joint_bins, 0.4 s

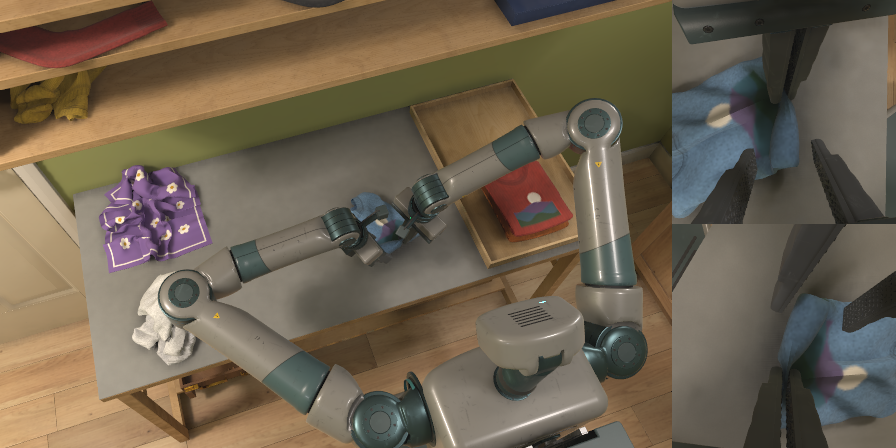R joints 121 16 -116 118 -80 59 160, 515 -4 870, 16 8 -98, 89 42 17, 6. L joints 99 45 -93 129 91 -62 13, 498 74 882, 14 -44 -89, -95 -30 0, 57. Torso joints 553. Base. Camera -106 368 2191, 47 -14 -87, -30 -95 -1

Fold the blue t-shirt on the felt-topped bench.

128 128 128 128 128 128 128 14 122 122 124 126 118 132 133 113 128 128 128 128
